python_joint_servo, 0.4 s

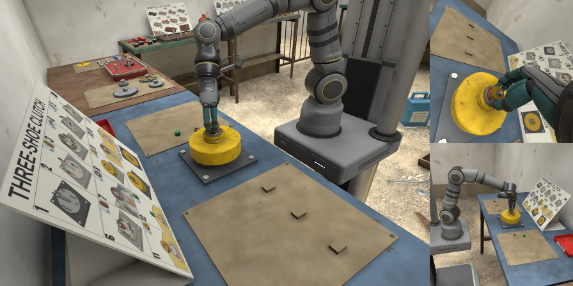R joints 27 7 15 102 37 59 -81, 474 3 103, 0 0 -100, 62 78 0, 25, tips 12 20 104, 20 57 105, 5 57 105. Torso joints 368. Base. Camera 731 495 405, -39 -75 -54, -86 51 -8
arm.servo_j([0.478, 0.122, 0.255, 1.786, 0.643, 1.035, -1.410])
arm.gripper.move(0.025)
arm.move_thumb(0.012, 0.020, 0.104)
arm.move_index(0.020, 0.057, 0.105)
arm.move_middle(0.005, 0.057, 0.105)
torso.move(0.368)
base.move(0.000, 0.000, 0.000)

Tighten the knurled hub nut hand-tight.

arm.servo_j([0.451, -0.116, 0.390, 2.037, 0.142, 0.572, -0.149])
arm.gripper.move(0.010)
arm.move_thumb(0.015, 0.038, 0.100)
arm.move_index(0.019, 0.050, 0.103)
arm.move_middle(0.005, 0.049, 0.102)
